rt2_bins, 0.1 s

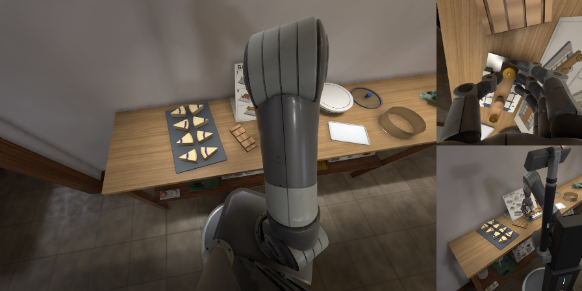R 546 98 99, 0 0 -100, 77 64 0, 26, tips 0 -26 176, 30 23 178, 0 24 178, -30 24 178. Base. Camera 1 178 755, 44 16 -88, 34 -94 0

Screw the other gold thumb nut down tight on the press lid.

0 128 128 128 128 128 164 226 128 129 127 128 128 128 128 128 128 128 128 128 128 128 128
